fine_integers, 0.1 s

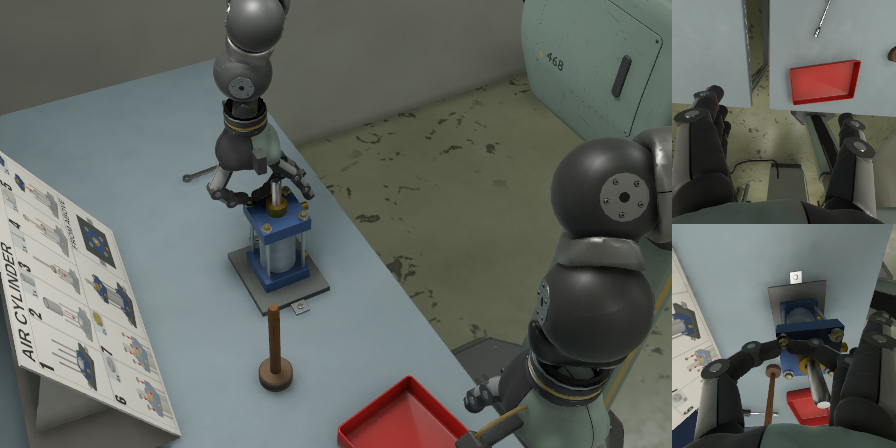R 549 -194 157, 0 0 -100, -100 4 0, 4, tips 0 -12 129, 23 94 137, 0 10 131, -23 87 140. L 536 402 340, 0 0 -100, 0 -100 0, 126, tips 0 76 145, 23 -74 147, 0 -74 147, -23 -74 147. Base. Camera 866 606 996, -35 -60 -72, -88 47 4
54907,-19372,15696,-21750,22577,8,421,0,-1170,12887,2303,9386,13660,0,1021,13070,-2303,8680,14017,53643,40155,33996,31402,-7,-28,12610,0,7572,14487,2303,-7408,14654,0,-7408,14654,-2303,-7408,14654,0,0,0

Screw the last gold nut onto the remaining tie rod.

54914,-19399,15614,-24891,19090,25,645,0,-1265,12885,2303,9304,13706,0,1117,13065,-2303,8898,13889,53649,40127,34002,31414,-8,-30,12610,0,7572,14487,2303,-7408,14654,0,-7408,14654,-2303,-7408,14654,4,6,5
